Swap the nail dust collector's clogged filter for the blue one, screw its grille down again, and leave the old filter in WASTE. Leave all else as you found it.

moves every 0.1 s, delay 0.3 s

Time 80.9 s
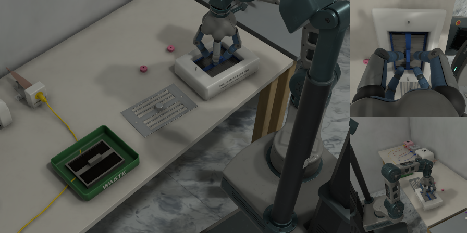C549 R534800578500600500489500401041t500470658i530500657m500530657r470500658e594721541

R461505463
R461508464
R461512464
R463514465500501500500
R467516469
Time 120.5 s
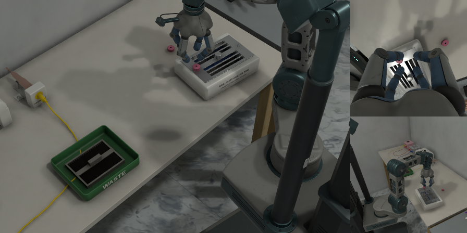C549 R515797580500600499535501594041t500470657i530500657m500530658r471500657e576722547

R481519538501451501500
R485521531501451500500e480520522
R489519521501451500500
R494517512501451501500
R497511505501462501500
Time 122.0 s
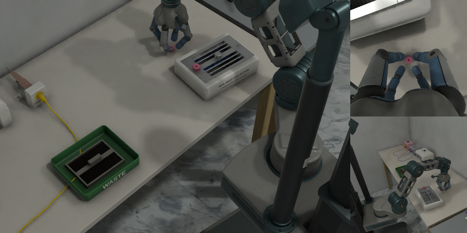C549 R501817607501600499407501538032t500475657i526500657m500526658r474500657e557736565

Rt500505500i495500500m500495500r504500500
Rt500505500i495500500m500495500r504500500
Rt500500499i495500500m500499500r504500501
Rt500503499i497500499m500496498r502500499
Rt500507497i492500496m500490495r507500496
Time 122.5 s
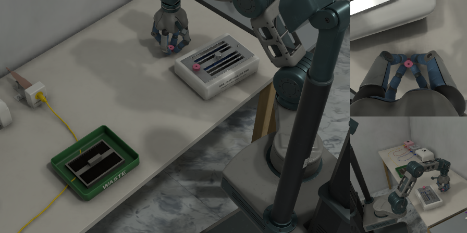C549 R501819606500600500407500538020t500481658i520500658m500521658r479500657e557736565

Rt500511495i487500492m500484492r513500493
Rt500511494i485500491m500483491r515500492
Ri485500492r514500493
R501498500500497500500t500510495i486500493
R503489500500485500500m500484492
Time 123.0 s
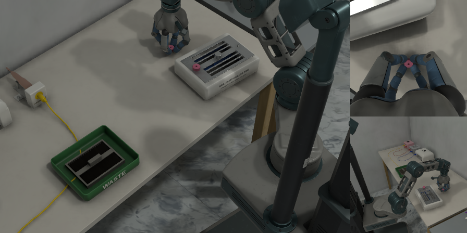C549 R501819606500600500407501538018t500483657i518500657m500519658r480500657e557736565

R507479499500472500500
R520471495500463500500
R533467492500459500500
R542468490500458500500
R546473489500457500500
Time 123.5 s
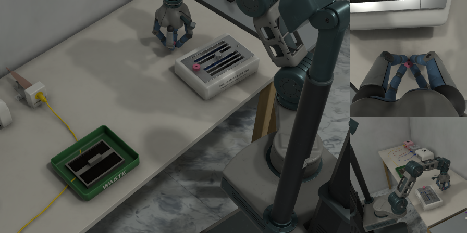C549 R506812606500600500400500502018t500483657i518500657m500519658r481500657e562733562

R548478489500457500500
R550481488499457499500
R551485488499457499500
R550488488500457499500
R546493489500457500500
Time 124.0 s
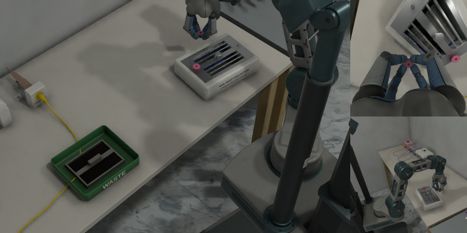C549 R531797600500600500429500429018t500483657i518500657m500519658r481500657e585724552

R538498491499456499500
R525503495500457499500
R513506497500460500500
R506505498500475499500
R503503500500491499500
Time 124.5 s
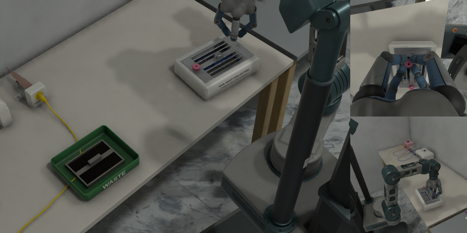C549 R553795595500600500503500400018t500483657i518500657m500519658r481500657e601721542

hold
hold
hold
hold
R500501500
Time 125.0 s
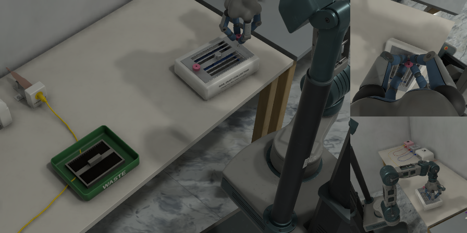C549 R554796594500600500525500403018t500483657i518500657m500519658r481500657e602721541

R500503500
R501505500
R500506500
R500506500
R500505500
R500505500
R500506500t500509496
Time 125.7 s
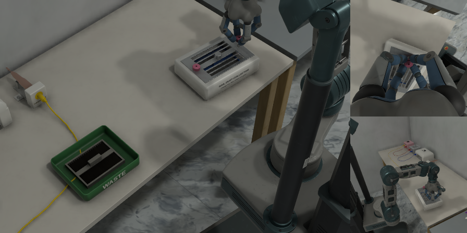C549 R554799594500600500525500403018t500483657i518500657m500519658r481500657e602722542

R500506500
R500505500
R500505500
R500505500
R500504500
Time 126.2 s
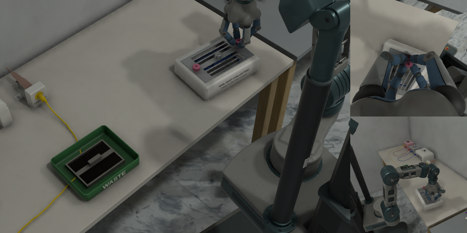C549 R555802595500600500525500403018t500482657i518500657m500519658r481500657e602722542

hold
hold
R500501500500523500500
R500501500500546500500e502502501
R500501500500555500500
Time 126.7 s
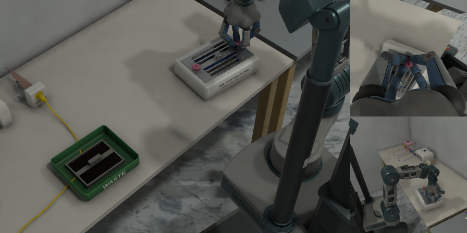C549 R554803595500600500525500403018t500482657i518500657m500519657r481500657e602722542

R500501500500556501500
R500501501500556500500
R500501501500555500500
R500501501500555500500
R500501501500555500500
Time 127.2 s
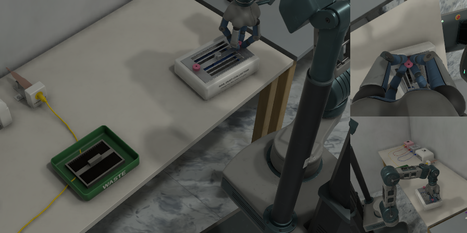C549 R555803594500600500444500417018t500482657i518500657m500519657r481500657e602722542

R500501501500556500500
R500501502500556500500
R500501502500555500500
R500500502500555500500
R500500502500555500500
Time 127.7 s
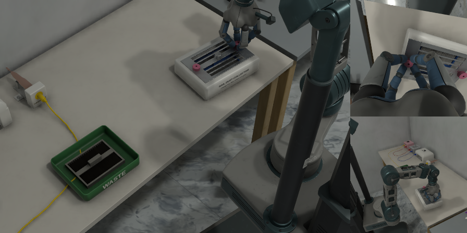C549 R554803594500600500400500507018t500482657i518500657m500519657r481500656e601721542

R500501502500556500500e502501501
R501501502501556500500
R501500502501555501500
R501501502500555500500
R501500502500556500500
